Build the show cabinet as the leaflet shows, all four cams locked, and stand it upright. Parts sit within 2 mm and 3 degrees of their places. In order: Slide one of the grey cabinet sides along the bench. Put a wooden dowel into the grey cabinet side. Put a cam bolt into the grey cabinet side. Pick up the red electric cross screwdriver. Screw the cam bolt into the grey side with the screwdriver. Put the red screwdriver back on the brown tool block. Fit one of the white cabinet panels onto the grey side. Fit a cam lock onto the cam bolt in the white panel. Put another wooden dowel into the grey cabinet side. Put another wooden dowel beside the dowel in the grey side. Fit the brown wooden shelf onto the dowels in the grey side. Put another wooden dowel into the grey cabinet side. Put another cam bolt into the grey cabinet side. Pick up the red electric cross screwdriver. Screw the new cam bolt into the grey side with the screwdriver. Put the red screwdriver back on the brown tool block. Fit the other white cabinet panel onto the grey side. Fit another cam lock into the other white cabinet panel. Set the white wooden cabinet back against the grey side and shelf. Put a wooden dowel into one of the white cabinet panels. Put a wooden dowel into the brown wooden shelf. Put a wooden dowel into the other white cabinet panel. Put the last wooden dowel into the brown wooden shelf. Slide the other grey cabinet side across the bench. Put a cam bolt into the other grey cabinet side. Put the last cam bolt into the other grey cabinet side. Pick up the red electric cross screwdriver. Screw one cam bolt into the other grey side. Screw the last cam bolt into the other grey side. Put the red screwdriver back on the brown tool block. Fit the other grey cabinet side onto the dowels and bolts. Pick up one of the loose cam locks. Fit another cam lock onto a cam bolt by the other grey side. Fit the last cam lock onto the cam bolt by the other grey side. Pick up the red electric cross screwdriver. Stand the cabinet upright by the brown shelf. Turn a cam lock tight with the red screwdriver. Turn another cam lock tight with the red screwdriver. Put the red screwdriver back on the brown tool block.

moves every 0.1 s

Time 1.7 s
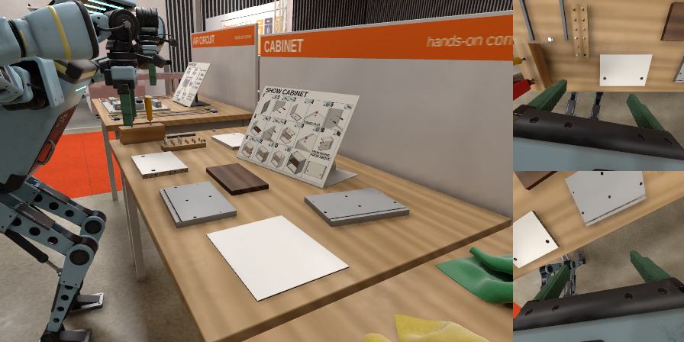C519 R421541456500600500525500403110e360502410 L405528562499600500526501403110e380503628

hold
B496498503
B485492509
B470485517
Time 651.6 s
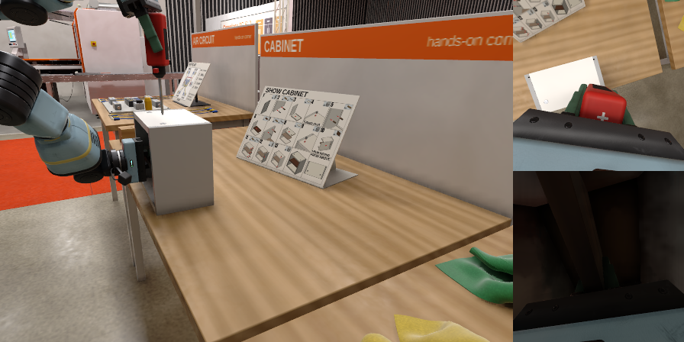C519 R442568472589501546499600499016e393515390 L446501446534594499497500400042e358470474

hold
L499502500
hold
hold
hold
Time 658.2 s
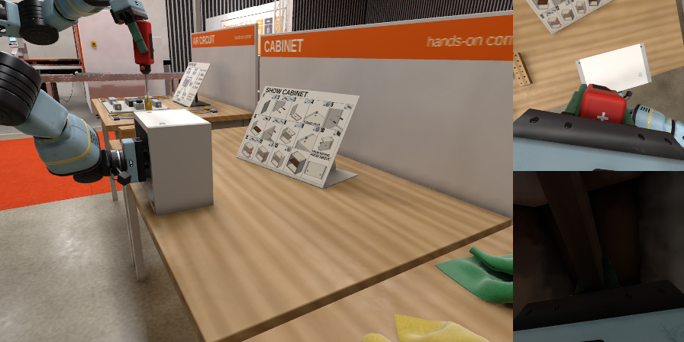C519 R442568472589501546499600499016e393515390 L426501486534594498497499400042e341480511

L498494501
L496488505
L488486519
R500498500 L479489533500500499500
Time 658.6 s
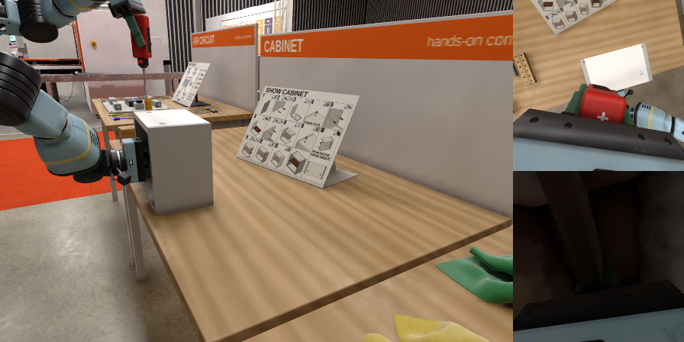C519 R442568472589501546499600499016e393515390 L423497492534594498497499400042e339479514

R500493500501499501500 L473491542
R500486501504499502500 L471492544500501499500e470500529
R500474501512500505500 L474493538e472498525
R501466499521501508500 L479494530
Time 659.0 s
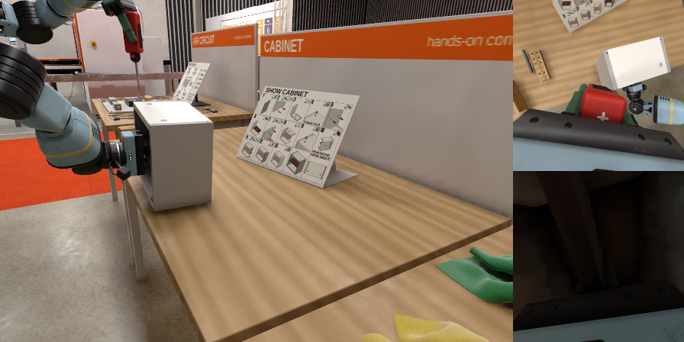C519 R442562472588503547491599510016e397512388 L412493509535594498496499400042e327479525

R500466499526501510500 L487498517
R500470499529501511500 L495500506501500500500
R501475500530500512500e506497491
R500481500529500512500e504500492
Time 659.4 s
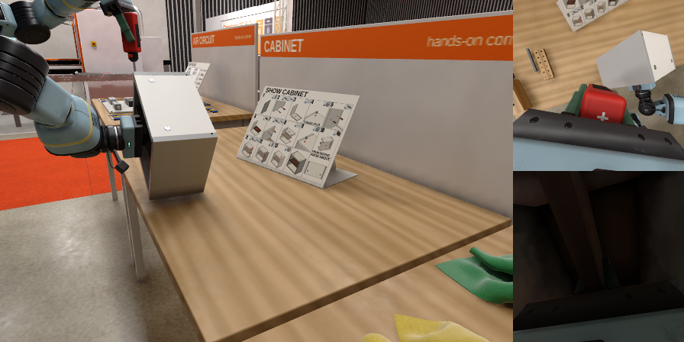C519 R442553472588502547474585546016e402510382 L410493512535594499496500400042e324479528

R499487500528500512500e501505493
R498494499528500512500e498509494
R499497499528500513500e496510495
R500496500528500513500
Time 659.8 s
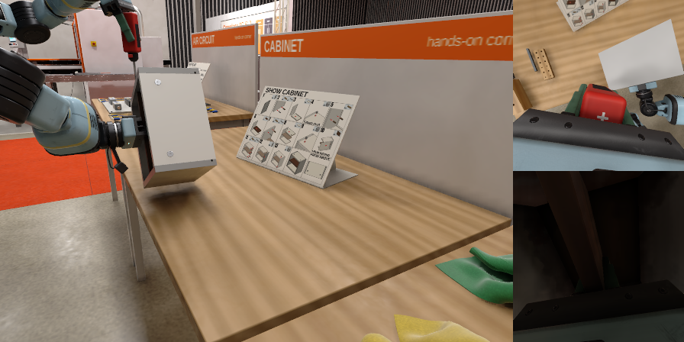C519 R442551472588502547457545578016e401513379 L410493512535594499496500400042e324479528

R499498499528500512500
R498498499529501512500
R498497500529501513500e495510498
R498495501528500512500
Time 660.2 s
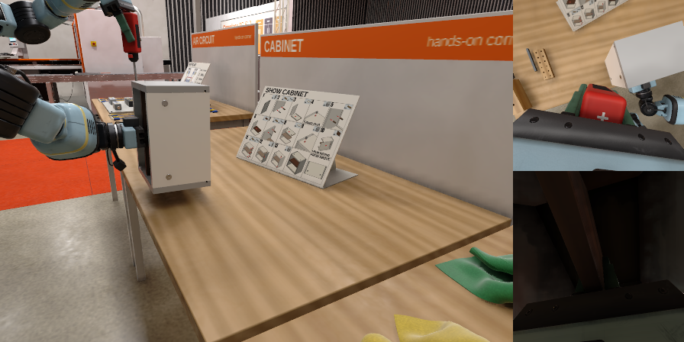C519 R442551472588501547453503588016e399518376 L410494512535594499496500400042e324479528

R498495500528500512500
R499496499528500512500
R499494499529500512500e496507498
R499494499529500512500e496507498
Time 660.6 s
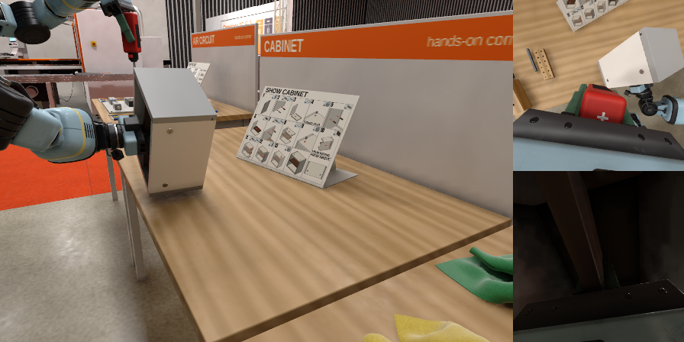C519 R442551472588500547459450577016e397522375 L410494512535594499496500400042e324479528

R498496500528500513500e494508498
R499498500528500513500e493509499
R499502500529500512500
R499507499528500512500
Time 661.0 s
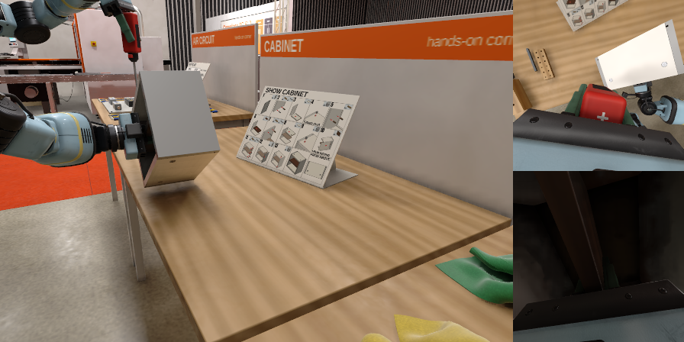C519 R443553472588500547475415546016e393526374 L410494512535594499496500400042e324479528

R498514499528500513500
R498517500528501513500e486510508
R498522500526501512500e485509511 L499498498
R498523500522500510500e486508511 L501499494
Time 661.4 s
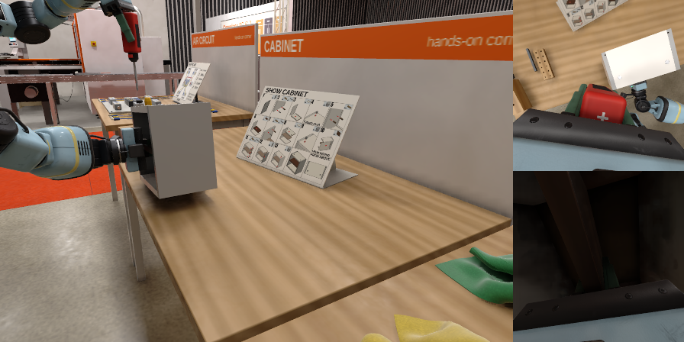C519 R443561472589500546493401513016e387530376 L410494512535594499496500400042e324479527

R498520499514500506500e489506510 L508501482
R498513499506500501500e492504508 L516502468
R498505500e496501506 L521502456
R498502499 L523503453
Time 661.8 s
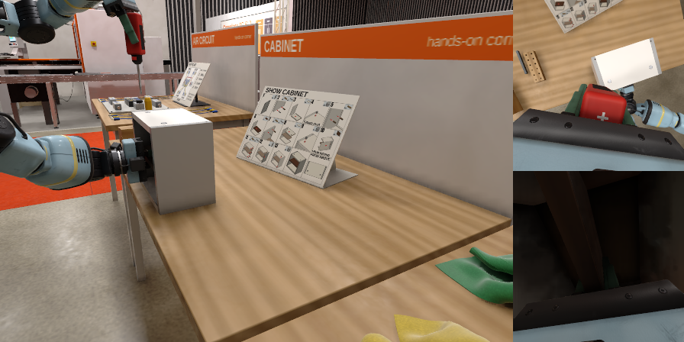C519 R442568472589500546499400500016e383532379 L418495498535594499496500400042e332479522

L521507457
R499499499501500500500 L517511464
L509513479
L503512492
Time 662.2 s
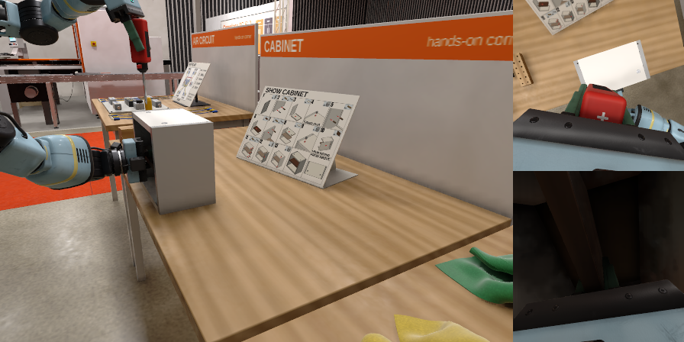C519 R442568473589500546500400500016e383532380 L424501485535594499496500400042e340480513

L499507499
hold
R499499498
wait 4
L499495499
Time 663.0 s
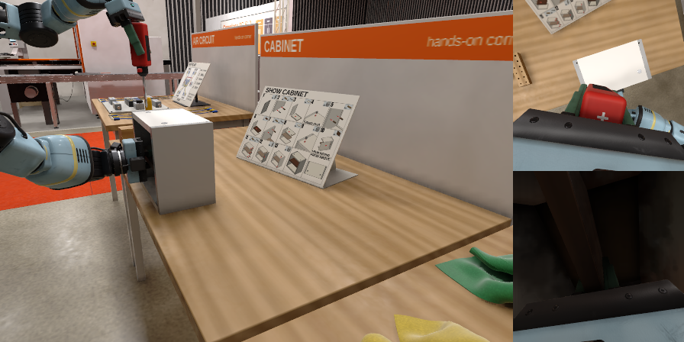C519 R442568472589500546500400500016e383532379 L424502485535594499496500400042e339482513

hold
L499496499
hold
hold
L501504502
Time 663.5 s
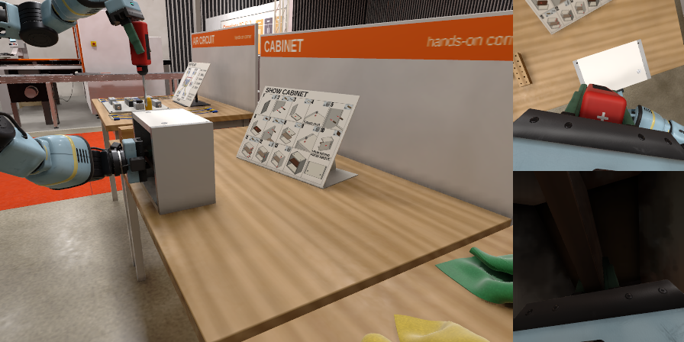C519 R442568472589500546500400500016e383532379 L424502485535594499496500400042e340482513

L502509504499500500500
L501508503
L500501501500500500500
hold
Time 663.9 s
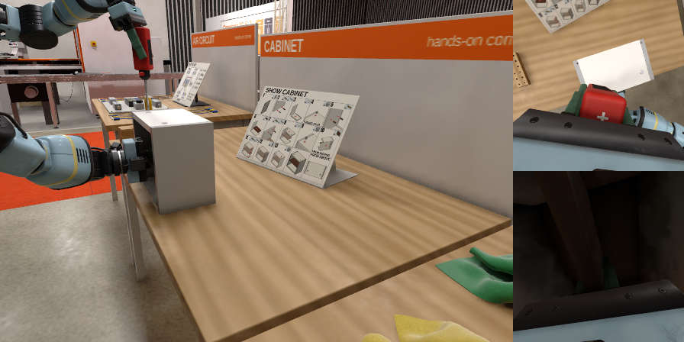C519 R442568472589500546500400500016e383532379 L425505487535594498497499400042e339483513

hold
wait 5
L500503498
L500507498
L499510499
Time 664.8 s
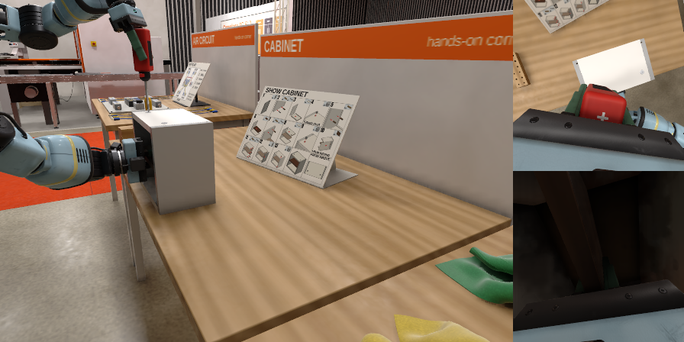C519 R442568472589500546500400500016e383532379 L425506486535594498496499400042e339484513

L499513500
R499499499 L500517500
L501519500500500501500
hold
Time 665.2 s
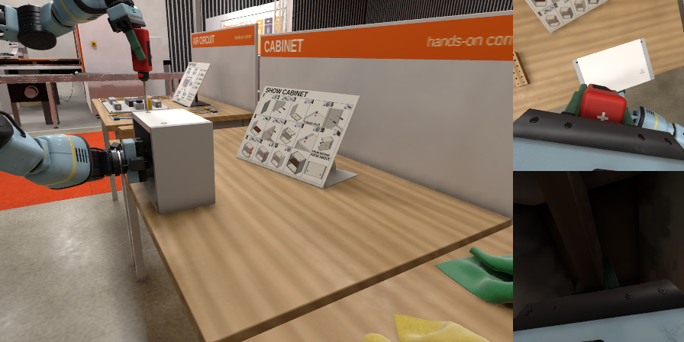C519 R442568472589500546500400500016e383532380 L424506486535594498497499400042e339484513

L502520500
hold
hold
hold
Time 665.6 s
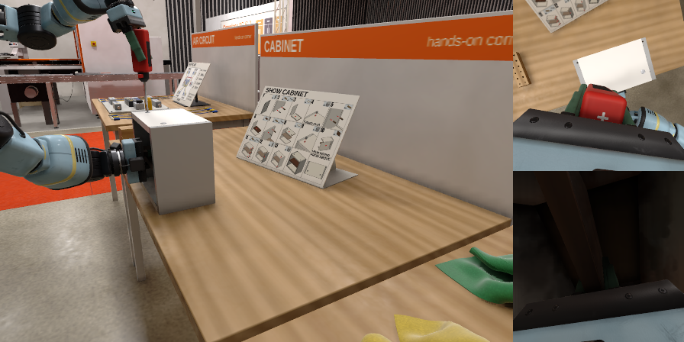C519 R442568472589500546500400500016e383532380 L424506486535594499496500400042e339484513

L501516500
hold
hold
L501507499
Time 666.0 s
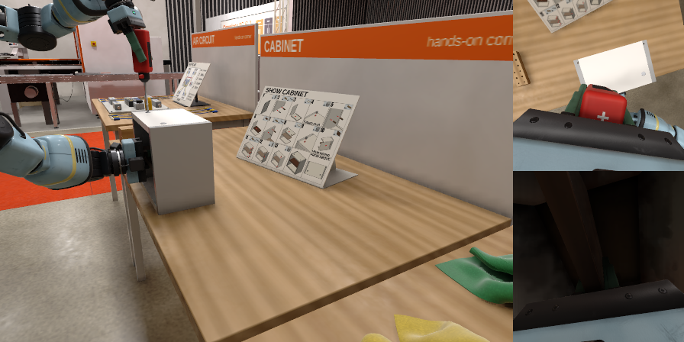C519 R442568472589500545500400500016e383532380 L425507486536593499498500400042e339485513

L501498499
L500488499
L499480499
L499482499
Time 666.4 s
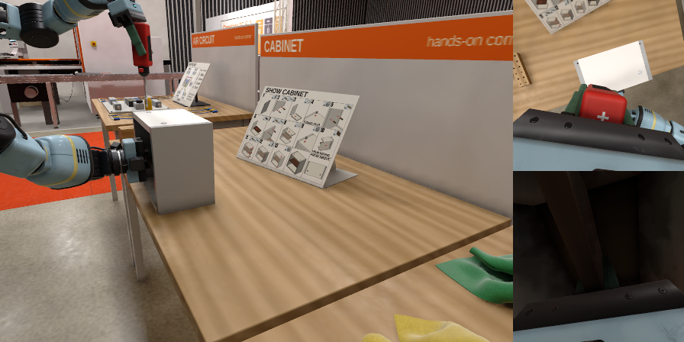C519 R442569472589501546501400501016e384532379 L425501486535594498496499400042e340482513

hold
L499500500
hold
hold
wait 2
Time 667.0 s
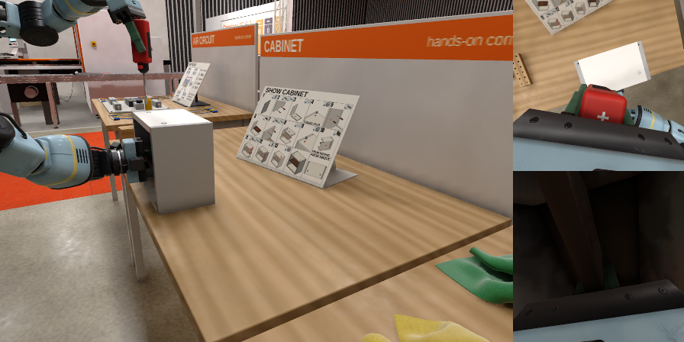C519 R442569472589501546501400501016e383532379 L425501486535594498496499400042e340481512

L500503500
hold
hold
hold
L502500494
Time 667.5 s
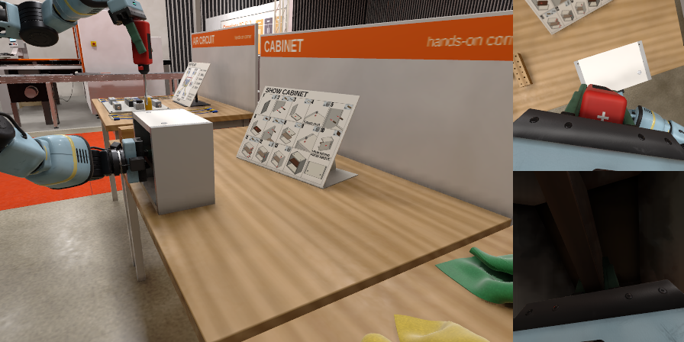C519 R442569472589501546501400501016e383532379 L425501486535594498496499400042e340481512

L506500487
L511500475
L516500465e517493477
L519500458501500499500e519491471
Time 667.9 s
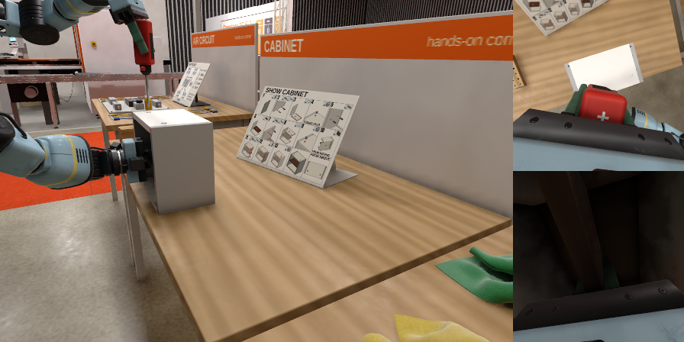C519 R442569472589501546501400501016e383532379 L430502477534594498496499400042e345480506

L520500456e519492467
L520499456500499499500e518492464
L520500457e517491462
L519499459500500499500e514490461
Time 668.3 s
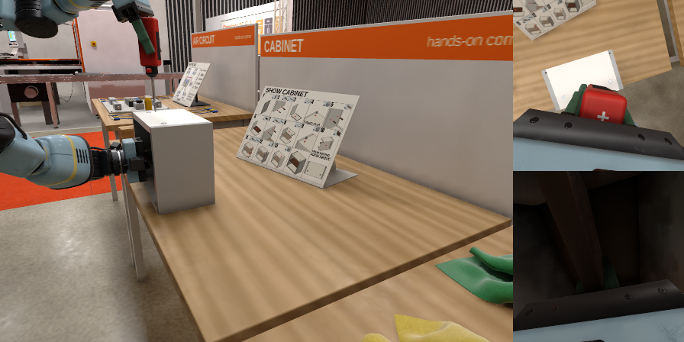C519 R442569472589501546501400501016e384532379 L438502460535594499497500400042e354476490

L517500462e511490463
L512500473
L507501484500500499500
L503499494
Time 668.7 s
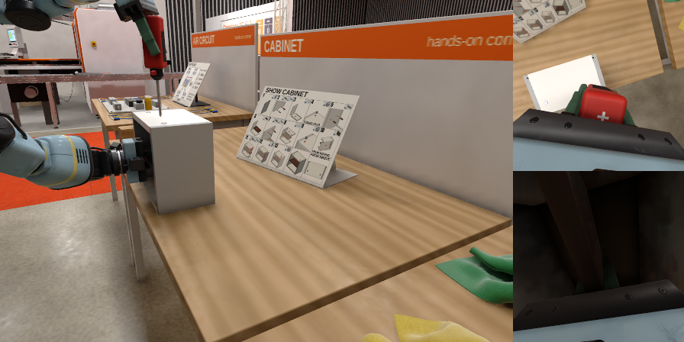C519 R442569472589501546500400501016e383532379 L445502446536593499497500400042e358473478

L500499498
L499499500
hold
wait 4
L500498500
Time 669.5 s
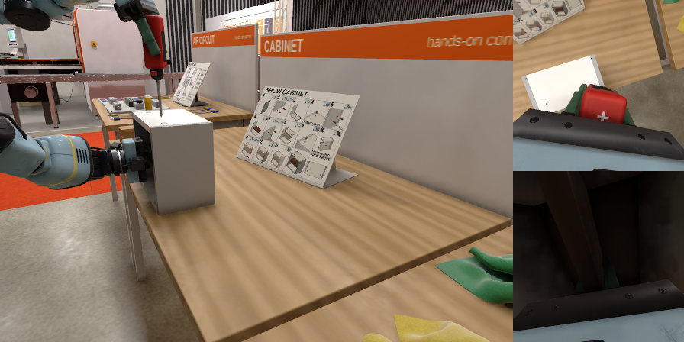C519 R442569472589501546501400501016e384532379 L445502446536593499497500400042e358473477

L500497500
hold
hold
hold
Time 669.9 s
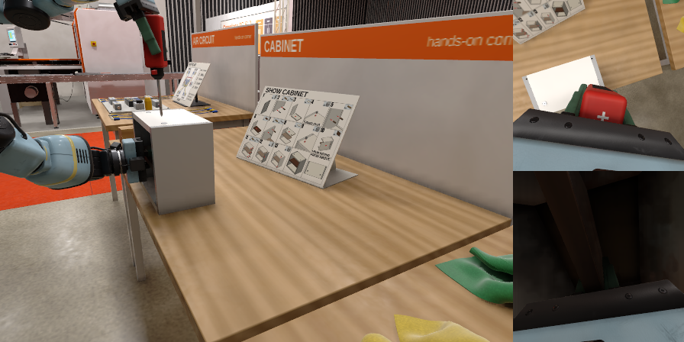C519 R442569472589501546501400501016e384532379 L445502446536593499497500400042e358472477

L502505502
L504510504500500501500
L503508503
hold
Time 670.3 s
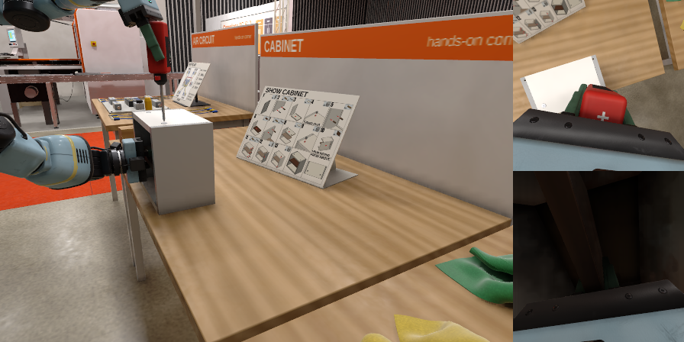C519 R442569472589501546501400501016e384532379 L447505447536593499497500400042e358473476

hold
hold
L500503500
L500507501499500500500
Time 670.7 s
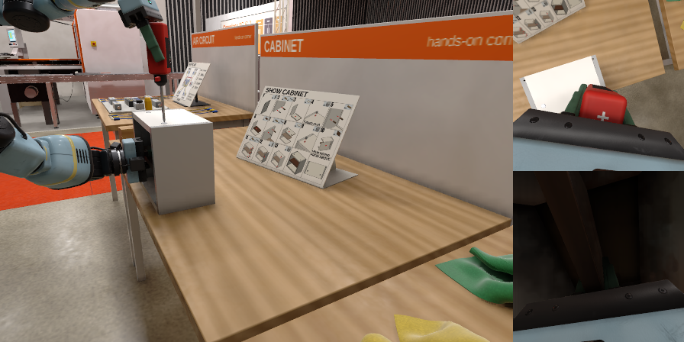C519 R442569472589501546501400501016e384532379 L446506447536593499497500400042e358474476

L500510501
L500512500
L500514500
L501516500
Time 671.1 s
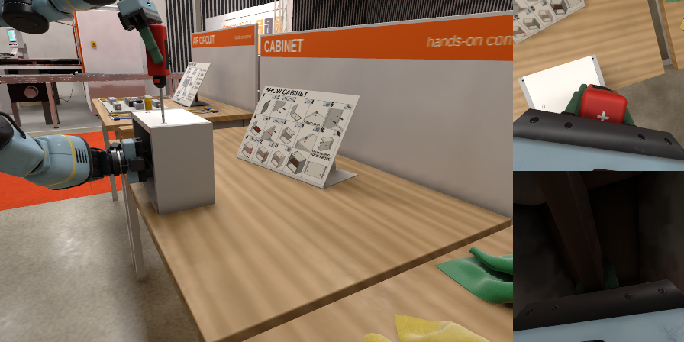C519 R442568472589500546500400500016e383532379 L446507447536593498497499400042e357475477

hold
hold
hold
hold
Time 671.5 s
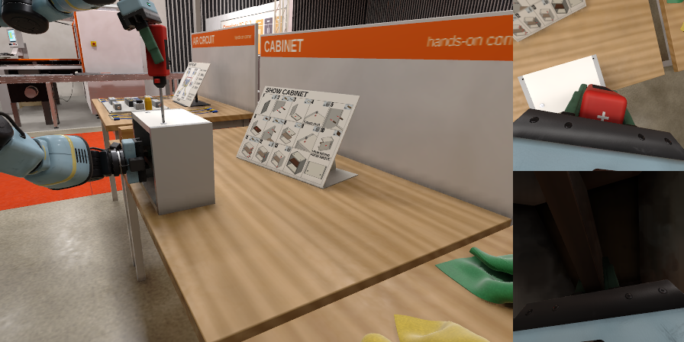C519 R442568472589500546500400500016e383532380 L446507447536593499499499400042e358475477

hold
hold
L502507500
L502498500
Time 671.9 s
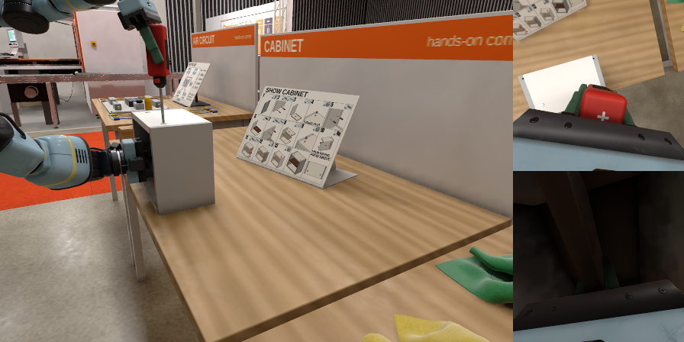C519 R442569472589500546500400500016e383532379 L446507447536593499499499400042e358475477

L502488500
L500480500
L499482500
L499492500
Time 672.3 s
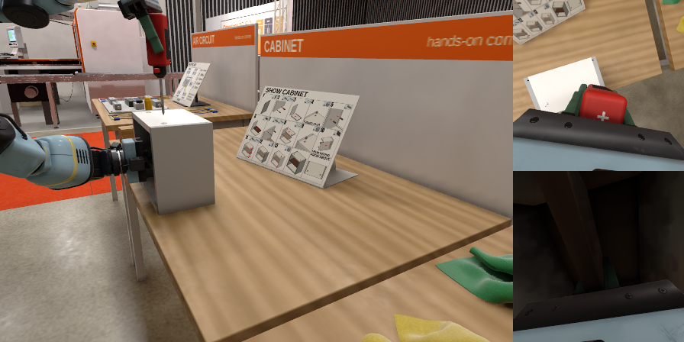C519 R442569472589501546500400501016e384533379 L446501447536593498497499400042e358471476

hold
hold
hold
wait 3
L500502500
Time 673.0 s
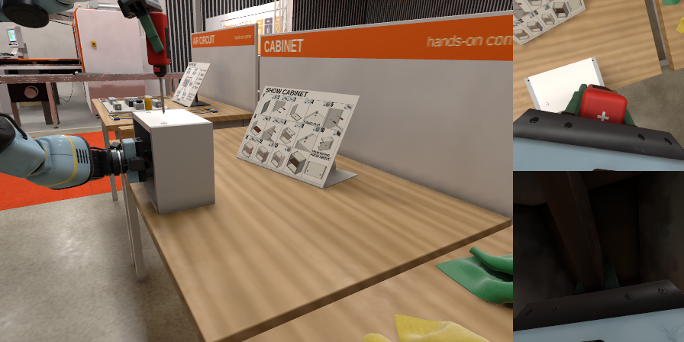C519 R442569472589501546501400501016e384532379 L447501447536593498497499400042e358471476

hold
L499502500
hold
hold
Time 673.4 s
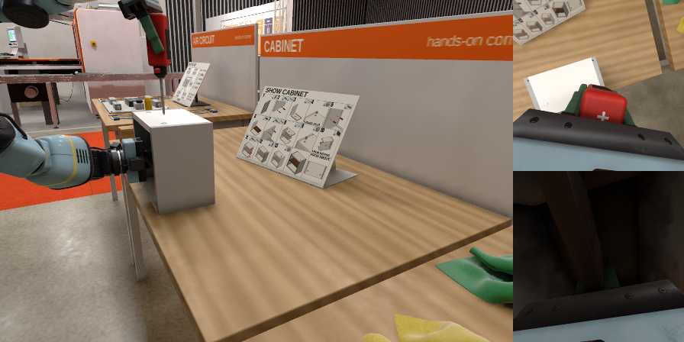C519 R442569472589501546501400501016e384532379 L447501447536593498497499400042e358471476

R499502500502500498528
hold
hold
hold
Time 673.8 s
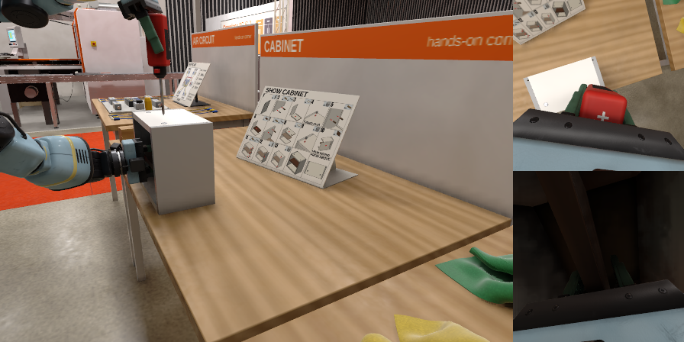C519 R442569472589499546499400499044e383532380 L446501447536593498497499400042e358471476

R499501498
R492501495
R484501491
R473501486
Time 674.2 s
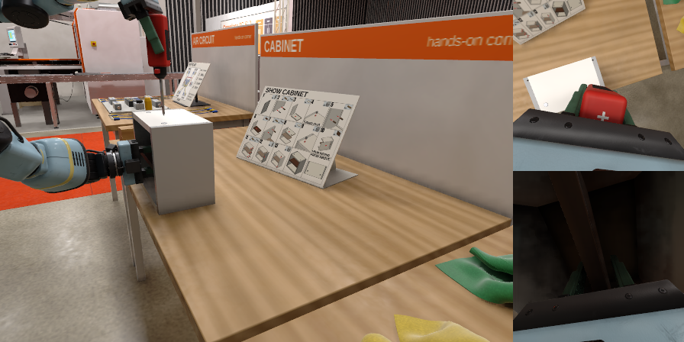C519 R440569471589499546499400499044e383534377 L447502447536593498497499400042e358471476

R466500483
R462501481
R463500481e495509478
R470500485500500500500
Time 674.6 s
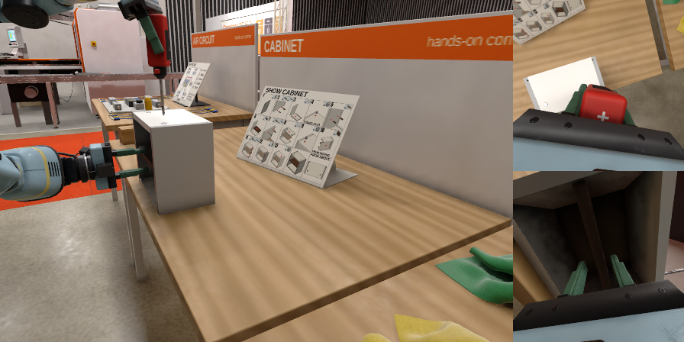C519 R425569463589499546499400499044e381539366 L447502447536593498497499400042e358471476

R479500490
R489501495
hold
hold
hold
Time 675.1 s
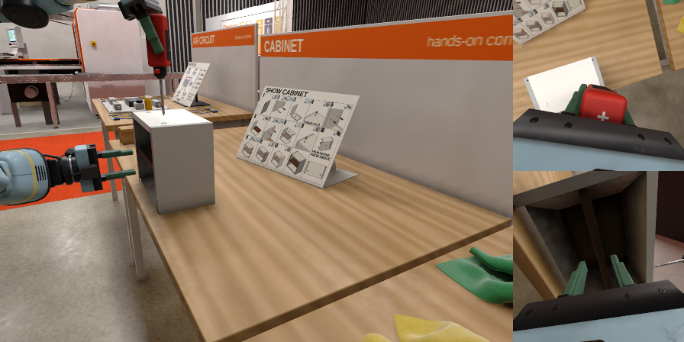C519 R418569459589499546499400499044e380540363 L447502447536593498497499400042e358471476

hold
hold
hold
R499500500
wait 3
R493500497 L500495500
R485500493 L500491499
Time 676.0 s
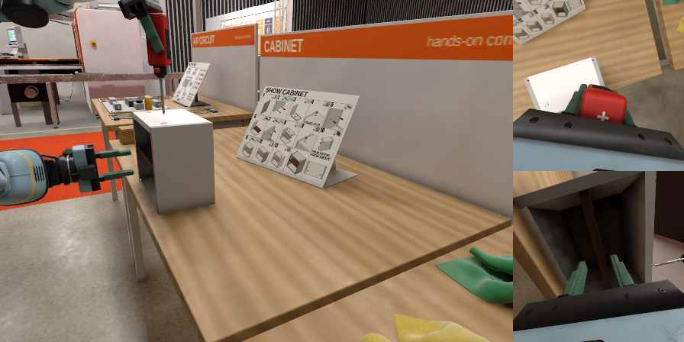C519 R415569459589499546500400499044e379541363 L447501447536593498497499400042e358471475

R474500486 L499486499
R467500482 L499483500
R470501484 L500484500
R480499490 L500489500
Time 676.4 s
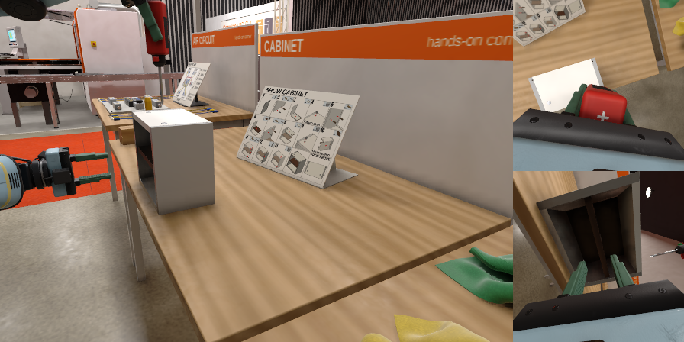C519 R403569452589499546500400499044e375544357 L447495447536593498497499400042e358467474

R491500495 L500495500
hold
R500500500
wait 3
L499498500
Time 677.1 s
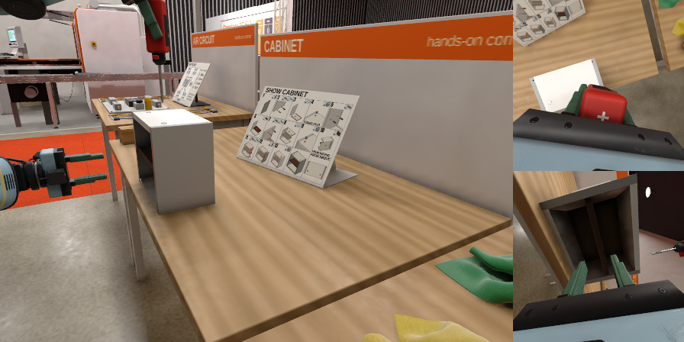C519 R402569451589499546499400499044e374544356 L447494447536593498497499400042e358466474

L499497500
hold
hold
hold
B500501500
